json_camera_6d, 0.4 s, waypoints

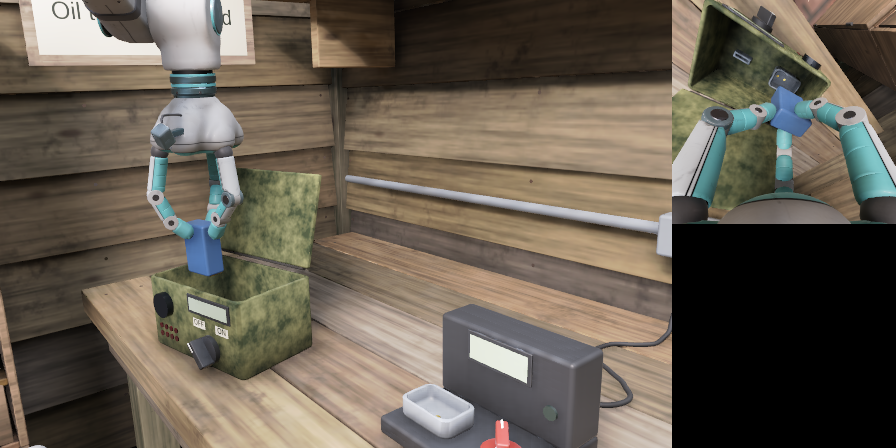R -187 1 803, 1 96 29, -78 -17 61, 28, tips 0 -22 178, 22 13 178, -21 12 178. Camera 1208, -4 -97 -23
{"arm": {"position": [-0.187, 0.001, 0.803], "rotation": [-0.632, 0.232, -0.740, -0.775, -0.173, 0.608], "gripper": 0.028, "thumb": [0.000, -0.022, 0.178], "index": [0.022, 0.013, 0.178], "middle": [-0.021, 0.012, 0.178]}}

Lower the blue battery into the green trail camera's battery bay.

{"arm": {"position": [-0.184, 0.054, 0.814], "rotation": [-0.638, 0.237, -0.733, -0.770, -0.180, 0.612], "gripper": 0.014, "thumb": [0.001, -0.003, 0.168], "index": [-0.010, -0.003, 0.157], "middle": [0.009, 0.000, 0.159]}}
